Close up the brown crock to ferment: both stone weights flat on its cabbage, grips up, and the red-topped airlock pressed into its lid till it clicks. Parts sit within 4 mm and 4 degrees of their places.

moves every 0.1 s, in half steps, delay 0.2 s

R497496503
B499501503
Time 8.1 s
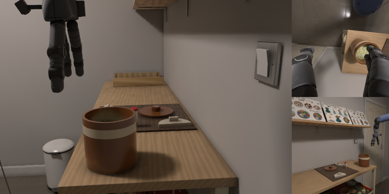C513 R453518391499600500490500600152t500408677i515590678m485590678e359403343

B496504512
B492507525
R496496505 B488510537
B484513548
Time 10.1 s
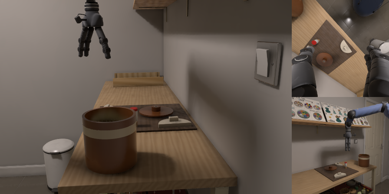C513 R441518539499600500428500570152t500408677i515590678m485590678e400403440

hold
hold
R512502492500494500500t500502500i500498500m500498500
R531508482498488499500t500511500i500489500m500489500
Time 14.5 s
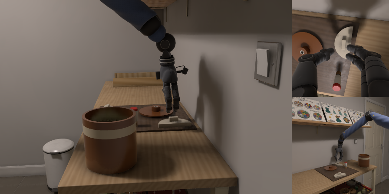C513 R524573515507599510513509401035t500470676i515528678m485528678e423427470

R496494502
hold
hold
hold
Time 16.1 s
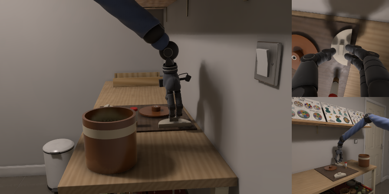C513 R526581514507599510513509401025t500476676i515523678m485523678e426433471

Rt500504500i500496500m500496500e509518505
Rt500504500i500496500m500496500
Rt500504500i500496500m500496500
Rt500499500i500501500m500496500
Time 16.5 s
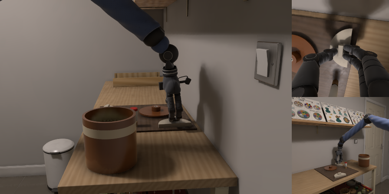C513 R526583513508599510513509401016t500480676i515519678m485519678e426434471

Rt500510496i500492497m500493497
R497498500t500522490i500484493m500484493
Rt500530484i500477490m500478490
Rm500478490
Ri500477490
hold
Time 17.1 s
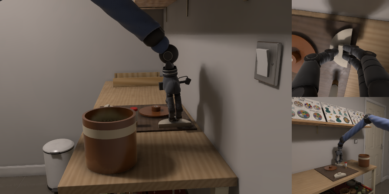C513 R526583513508599510513509401010t500484675i515516677m485516677e427435471

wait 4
R487478500
R474458496
R451434490
R432420479
R421416470498500499500
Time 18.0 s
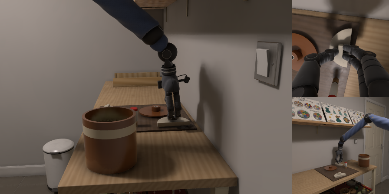C513 R524580513508599510513509401010t500484675i515516677m485516677e425431469

R420420461497502500500
R422428455
R425432450
R426436442e451456437
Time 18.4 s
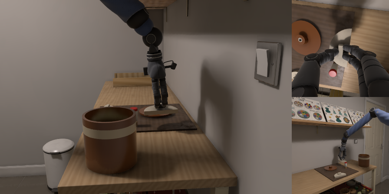C513 R509565507509599509513508401010t500484675i515516677m485516677e414415458

R425436437497502503500e448458438
R426440432e446460444
R429442429
R431446423497500500500
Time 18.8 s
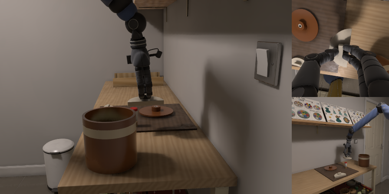C513 R495554497509599509512508401010t500484675i515516677m485516677e401403443

R434450420t500527486m500477489
R436456415496502502500
R440464410
R448472404
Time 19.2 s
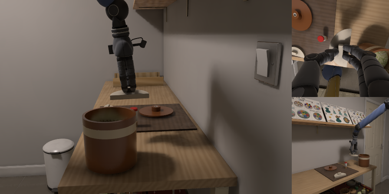C513 R481543482510599508512507401010t500484675i515516677m485516677e386394430

R456480400
R470494402e469516437
R483508412497502500500e487544419
R495518435e504556427
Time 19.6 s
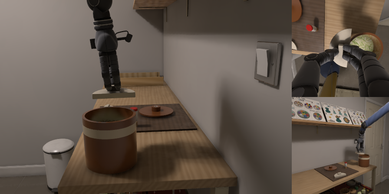C513 R468537461509599507511506401010t500484675i515516677m485516677e372388419

R502516460e512542461
R504506483
hold
hold
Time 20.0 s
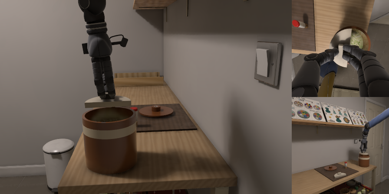C513 R467541447509599507510506401010t500484675i515516677m485516677e369396405

hold
hold
hold
hold
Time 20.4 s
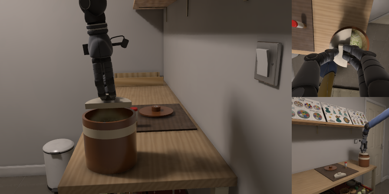C513 R467541446509599506510505401010t500484675i515516677m485516677e369396405

R497494500
R496494499
hold
hold
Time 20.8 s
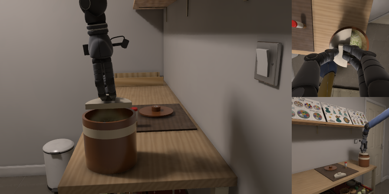C513 R467541446509599506510505401010t500484675i515516677m485516677e369396405

hold
R500498497
R500504494
R498516496
R496526499
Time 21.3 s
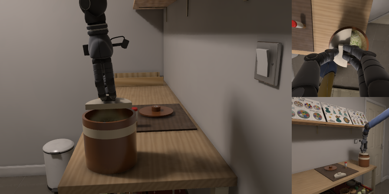C513 R468542445509599506510505401010t500484675i515516677m485516677e370397405

R495534503
R496536505
R497534503
R496530502501500498500
